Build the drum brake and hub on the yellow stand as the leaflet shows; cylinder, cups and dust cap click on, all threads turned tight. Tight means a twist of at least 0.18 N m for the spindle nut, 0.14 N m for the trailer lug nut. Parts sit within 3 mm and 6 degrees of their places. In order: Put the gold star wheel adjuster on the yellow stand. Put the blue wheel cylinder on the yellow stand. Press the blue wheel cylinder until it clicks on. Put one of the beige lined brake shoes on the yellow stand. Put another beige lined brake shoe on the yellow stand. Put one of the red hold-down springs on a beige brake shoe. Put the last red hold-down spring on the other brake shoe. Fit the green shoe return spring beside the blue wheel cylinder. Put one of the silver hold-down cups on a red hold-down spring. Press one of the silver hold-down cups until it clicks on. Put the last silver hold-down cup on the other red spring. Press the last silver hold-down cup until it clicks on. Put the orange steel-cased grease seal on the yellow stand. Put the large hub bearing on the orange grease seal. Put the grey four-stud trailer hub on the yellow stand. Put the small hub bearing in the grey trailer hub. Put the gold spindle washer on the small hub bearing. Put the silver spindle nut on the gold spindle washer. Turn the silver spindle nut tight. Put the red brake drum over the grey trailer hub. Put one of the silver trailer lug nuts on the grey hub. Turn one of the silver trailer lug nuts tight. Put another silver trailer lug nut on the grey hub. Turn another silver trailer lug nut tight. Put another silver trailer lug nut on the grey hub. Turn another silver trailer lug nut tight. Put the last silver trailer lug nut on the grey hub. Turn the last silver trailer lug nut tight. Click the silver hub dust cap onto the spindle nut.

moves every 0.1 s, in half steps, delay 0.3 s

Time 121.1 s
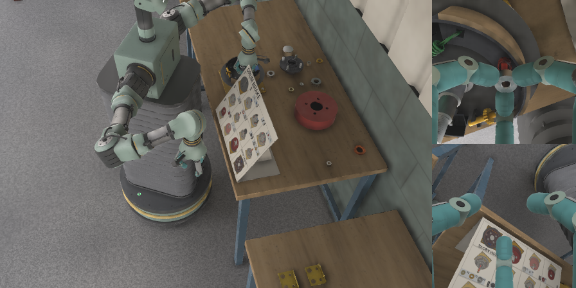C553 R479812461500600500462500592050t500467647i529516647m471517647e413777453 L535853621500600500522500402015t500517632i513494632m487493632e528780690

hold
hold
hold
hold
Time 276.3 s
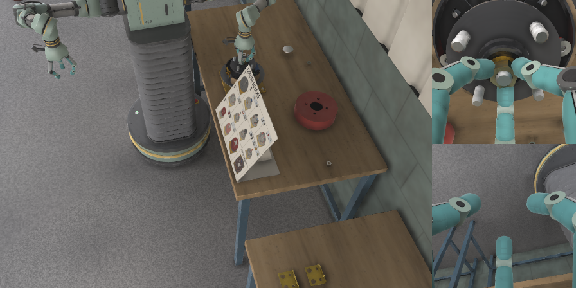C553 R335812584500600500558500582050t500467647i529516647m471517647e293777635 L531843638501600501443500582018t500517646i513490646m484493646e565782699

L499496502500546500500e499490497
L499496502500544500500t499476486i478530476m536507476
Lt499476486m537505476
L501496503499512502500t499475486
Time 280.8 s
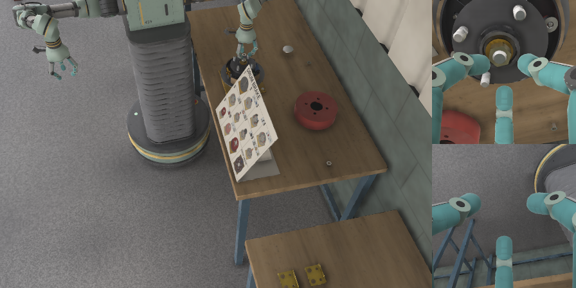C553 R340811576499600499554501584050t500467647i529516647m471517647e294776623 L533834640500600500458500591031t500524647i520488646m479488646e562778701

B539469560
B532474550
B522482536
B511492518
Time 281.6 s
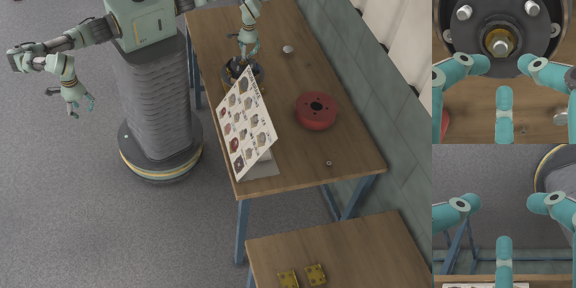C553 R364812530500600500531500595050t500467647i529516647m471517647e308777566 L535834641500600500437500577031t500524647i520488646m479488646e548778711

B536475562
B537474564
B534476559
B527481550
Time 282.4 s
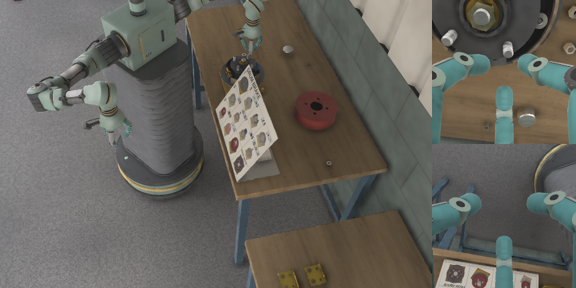C553 R409813493500600500501500600050t500467647i529516647m471517647e345776512 L540834649500600500417500555031t500524647i520488646m479488646e532778720

B519480540
B527473554
B532469562
B533469563
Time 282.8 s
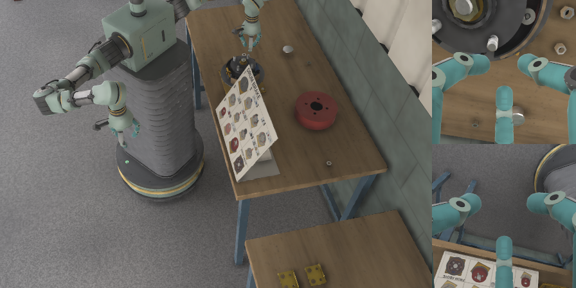C553 R416811492500600499496501600050t500467647i529516647m471517647e349777507 L539834653500600499414501551031t500524647i520488646m479488646e529778721

B530472558
B524477547
B515485532
B507493515
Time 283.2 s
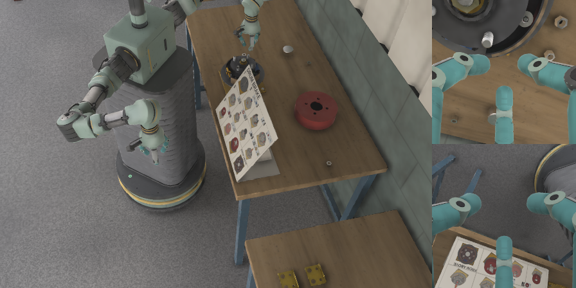C553 R450813472499600500476499597050t500467647i529516647m471517647e384776475 L538834655500600501406499533031t500524647i520488646m479488646e513778722

B504493512
B508485524
B515474543
B521466556
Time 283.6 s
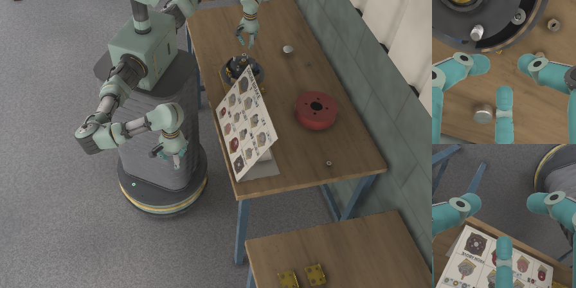C553 R461812470500600500470500596050t500467647i529516647m471517647e394776468 L537834658500600500404500527031t500524647i520488646m479488646e507778723

B525461563
B525461562
B521466556
B515474543
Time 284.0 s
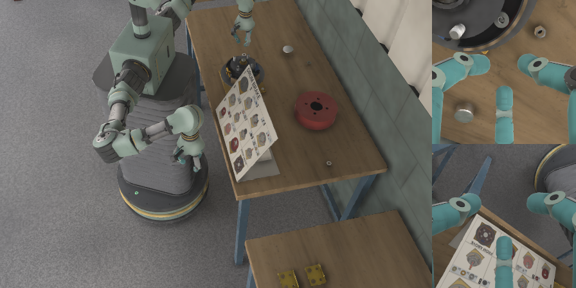C553 R481812464500600500458500591050t500467647i529516647m471517647e412777455 L531834661500600500401500514031t500524647i520488646m479488646e497777721

B509485526
B504493512
B506492515
B512482530
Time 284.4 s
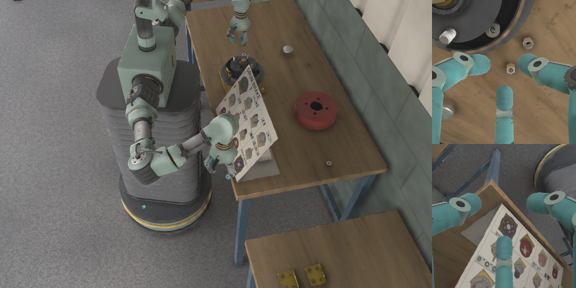C553 R506813459500600500445500583050t500467647i529516647m471517647e441776439 L526834661500600500400500499031t500524647i520488646m479488646e480778716

L503498492502500500500 B520471547
B525463558
B528460563
B527461562
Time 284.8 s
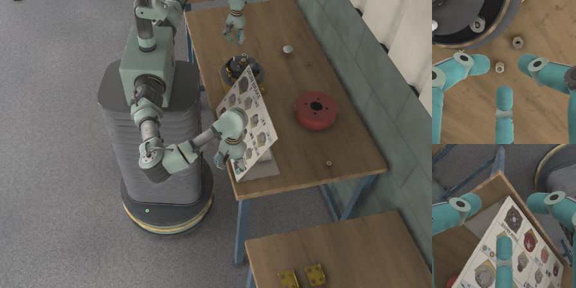C553 R516811462501600499439501579050t500467647i529516647m471517647e452777435 L522834665500600499400500491031t500524647i520488646m479488646e475778714

B524467555
B518475543
B510485526
L492498507
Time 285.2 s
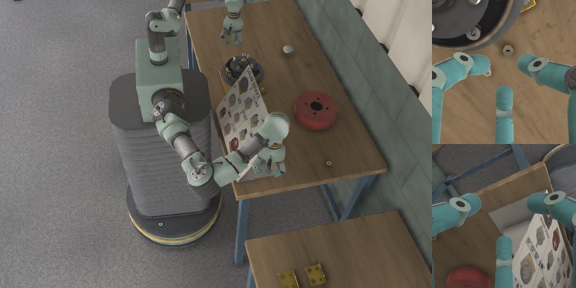C553 R549813460500600500425500567050t500467647i529516647m471517647e489776426 L518834661499600501404500474031t500524647i520488646m479488646e461778703

hold
hold
hold
hold
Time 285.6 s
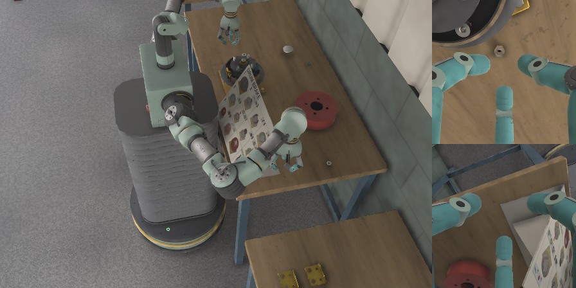C553 R559812464500600500421500562050t500467647i529516647m471517647e506776424 L515834662500600500406500467031t500524647i520488646m479488646e453778699

hold
hold
hold
hold
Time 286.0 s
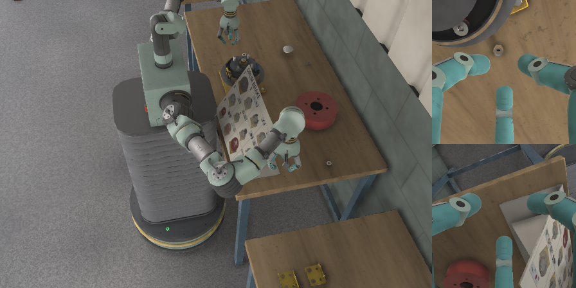C553 R559812464500600500421500562050t500467647i529516647m471517647e506776424 L515834662500600501405500467031t500524647i520488646m479488646e455778699

hold
hold
hold
L521498479500482500500t500507500i506497500m495496500
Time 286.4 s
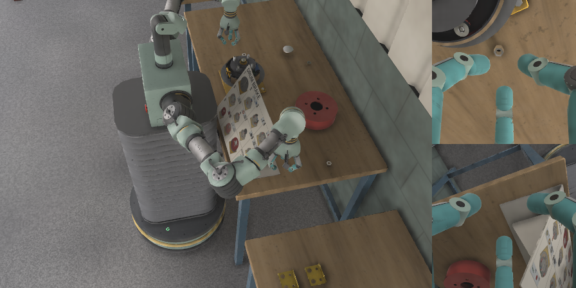C553 R559812464500600500421500562050t500467647i529516647m471517647e505777424 L514834662500600500405500467031t500524647i520488646m479488646e454778699

L547496458499460502500t500515500i514493500m487492500
L573496435498440504500t500522500i520489500m481489500
L588496425498428504500t500525500i523487500m478487500
L594496416496424503500t500522500i520489500m480488500
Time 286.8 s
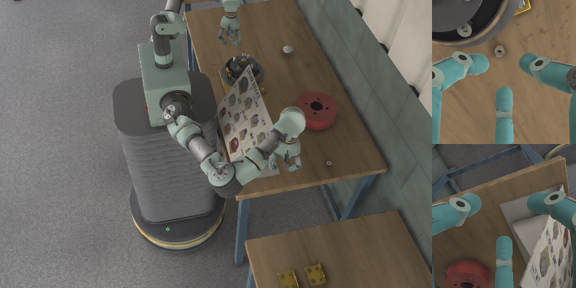C553 R559812464500600500421500562050t500467647i529516647m471517647e505776424 L518834660499600500409500459044t500531647i526485646m474485647e459776698

L595496415497420501500
L595498415496420500500
L594500416496420500500
L594508416494420499500i501499500m499500500
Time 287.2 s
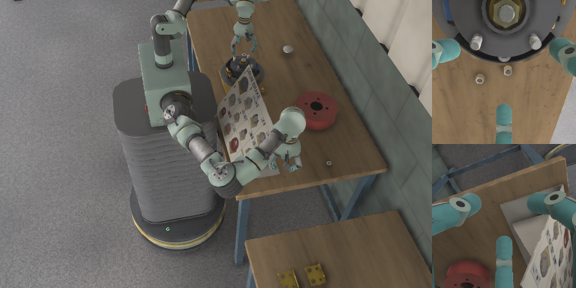C553 R559812464500600500421500562050t500467647i529516647m471517647e505776424 L534834646497600498435497424099t500558647i550472647m451471647e479773690

L594514416494420499500
L593522418496420500500
L590528419496418500500
L589534421496418498500
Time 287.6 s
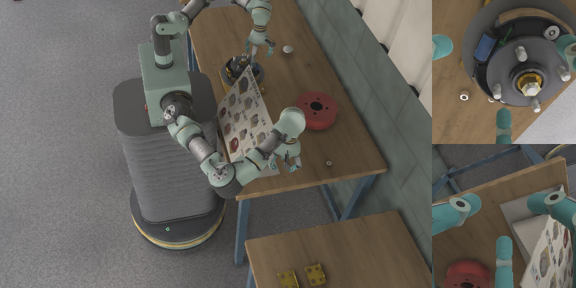C553 R559812464500600500421500562050t500467647i529516647m471517647e505777424 L548835633498600495472495404104t500560647i552470647m448470647e493774682

L589536421495420496500
L589536421495420496500
L589538421495420496500
L589538421495420496500
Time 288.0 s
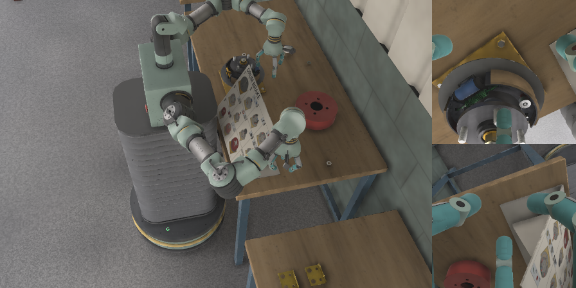C553 R559812464500600500421500562050t500467647i529516647m471517647e505777424 L565840619500600493520493402104t500560647i552470647m448470647e508779670

L587538420495420496500
L587536420496420494500
L586534424498422495500
L575530432498430495500
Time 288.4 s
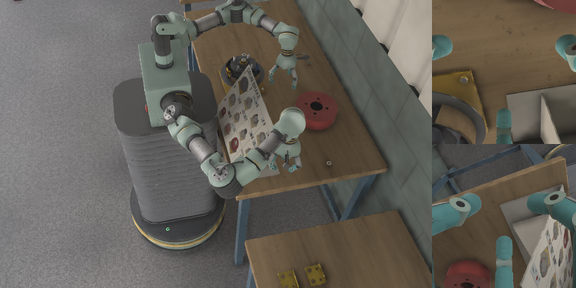C553 R559812464500600500421500562050t500467647i529516647m471517647e505777424 L581847605506599492562490422104t500560647i552470647m448470647e520786656

L560524445498444495500
L536514466500464496500
hold
hold
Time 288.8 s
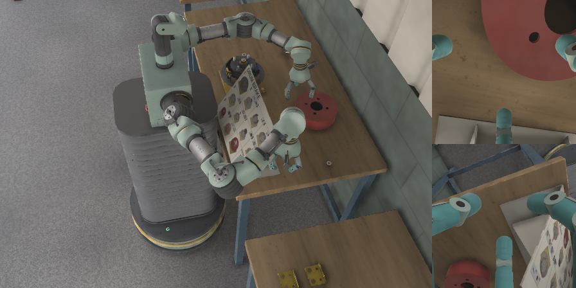C553 R559812463500600500421500562050t500467647i529516647m471517647e505776424 L597854590512599495591487460104t500560647i552470647m448470647e530793632

hold
hold
hold
L496514503
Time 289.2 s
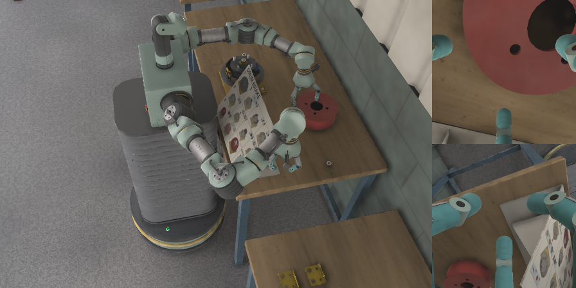C553 R559812464500600500421500562050t500467647i529516647m471517647e505776424 L599855588513599496594486467104t500560647i552470647m448470647e531793628

L496534503
L496552503
L496558503498500499500
L496552503
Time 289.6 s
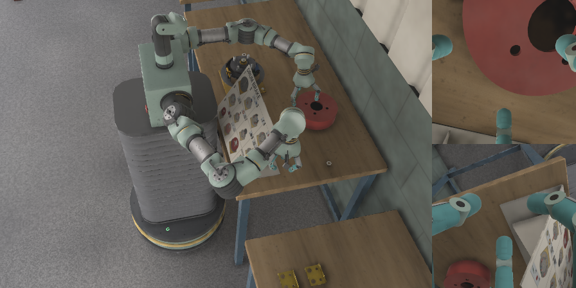C553 R559812463500600500421500562050t500467647i529516647m471517647e505776424 L599857588513599496593486467104t500560647i552470647m448470647e531795629

L495544502
L495526502
hold
L497500501
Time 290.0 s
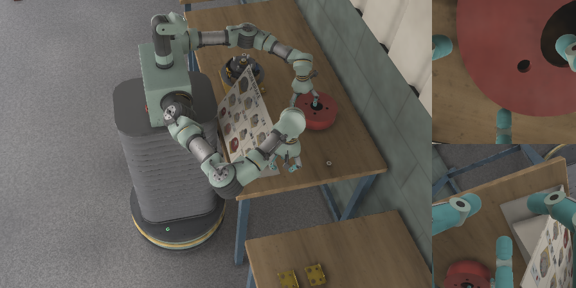C553 R559812464500600500421500562050t500467647i529516647m471517647e505776424 L599866589514599495593486467104t500560647i552470647m448470647e531801629

hold
hold
hold
Lt500494500i496502500m504502500
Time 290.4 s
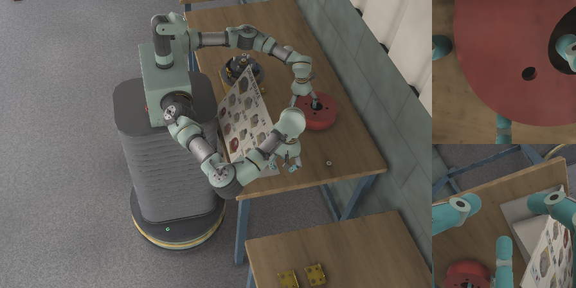C553 R559812464500600500421500562050t500467647i529516647m471517647e505776424 L599868589514599495593486467104t500560647i552470647m448470647e531802629

hold
Li496502500m504502500
Li496503500m504502500
Li496503500m504502500
Lt500499500i496503500m504502500
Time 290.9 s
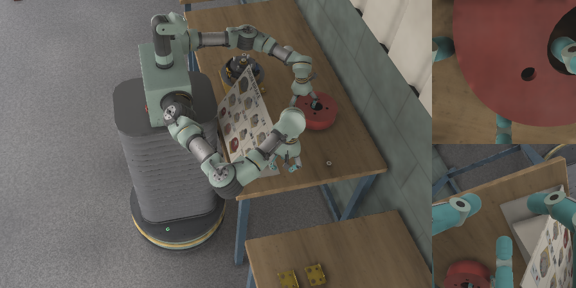C553 R559812464500600500421500562050t500467647i529516647m471517647e505776424 L599868589514599495593486467095t500555647i548472647m452472647e531802628

Lt500498500i496502500m504502500
Lt500497500i496502500m504503500
Lt500497500i500499500m504503500
Lt500496500i501500500m500500499
Lt500496500i501500500m499500500
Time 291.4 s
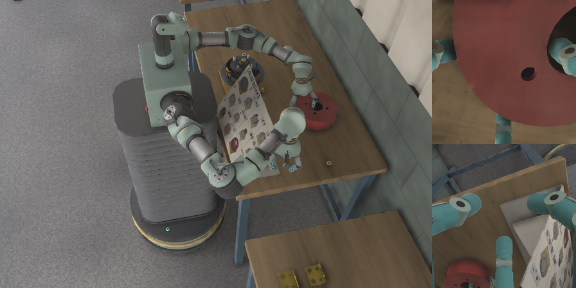C553 R559812464500600500421500562050t500467647i529516647m471517647e505776424 L599868589514599495593486467086t500553647i543475647m457475647e531802628

Lt500495500
Lt500495499
Lt500499500
Lt500488498i484510498m516510498
Lt500475494i468519491m532519491
Lt500465488i458525482m542525482
Lt500465488i466525484m535525483
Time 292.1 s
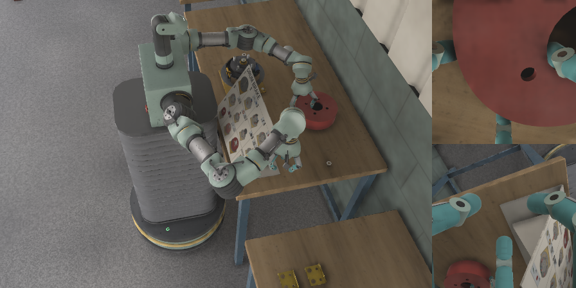C553 R559812464500600500421500562050t500467647i529516647m471517647e505776424 L599868589513599495593486467082t500547647i544474647m457475647e531802628

L492496507500506500500t500464487i475527487m527527486
L483494521498514499500t500466488i479529488m524529486
L471494537499522497500i480529488
L460494552499528497500i483529489m525526487
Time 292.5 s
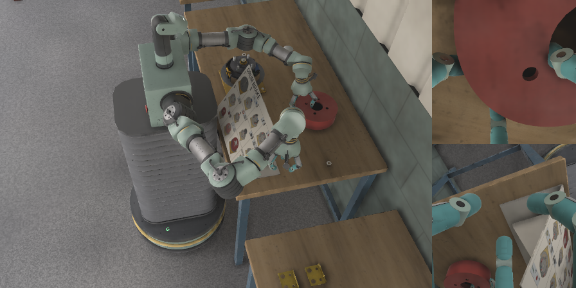C553 R559812464500600500421500562050t500467647i529516647m471517647e505776424 L599869589513599495593487467066t500545647i528474645m470474645e531802628

L452494563499532497500i486527490m524524488
L450494567499536497500i487527490m522523488
L452494568499536497500i487527490m520524489
L454496564499536497500
